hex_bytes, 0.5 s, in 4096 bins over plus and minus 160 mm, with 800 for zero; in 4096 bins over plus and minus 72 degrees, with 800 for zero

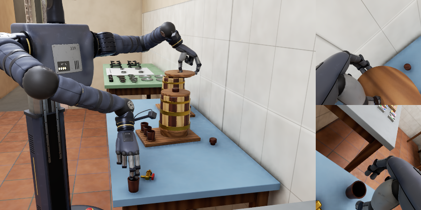R -79 481 870, 0 100 0, 22 0 -98, 56, tips 15 11 124, 24 82 125, 6 82 125, -10 40 66, -21 39 60. L 152 212 1356, 0 100 -1, -100 0 -10, 54, tips 15 -12 124, 24 -81 126, 7 -81 125, -10 -42 56, -22 -42 51. Base. Camera 559, 0 27 96, 100 -2 0

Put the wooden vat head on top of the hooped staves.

8008008008008008006AC80080080080080080080080080080080080080080080014172F7038078037B795F800800800800800800800800800800800800800800800800800800
